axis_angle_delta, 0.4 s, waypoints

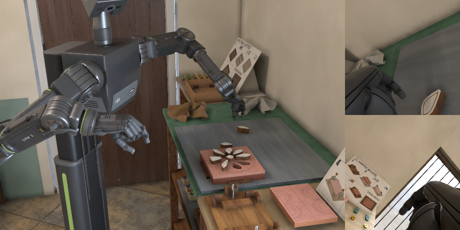R 391 -449 368, 54 20 -82, 77 28 57, 19, tips 12 17 104, 13 62 105, 5 36 62, -8 34 55, -18 33 50. L 446 468 86, 1 -1 -100, -42 -91 1, 23, tips 12 -15 104, 13 -64 105, 5 -36 62, -8 -34 55, -18 -33 50. Base. Camera 803 -1265 811, -34 86 -38, 93 35 -3

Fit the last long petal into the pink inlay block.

right position: 0.0 0.0 0.0; gripper: 1.9; thumb: 0.0 0.0 0.0; index: 0.0 0.0 0.0; middle: 0.0 0.0 0.0; little: 0.0 0.0 0.0
left position: 1.8 -0.2 -4.8; rotation: 0.48 0.36 0.80 1.2; gripper: 2.3; thumb: 0.0 0.0 0.0; index: 0.0 -0.1 0.0; middle: 0.0 0.0 0.0; ring: 0.0 -0.1 -0.1; little: 0.0 0.0 0.0
base: 0.0 0.0 0.0
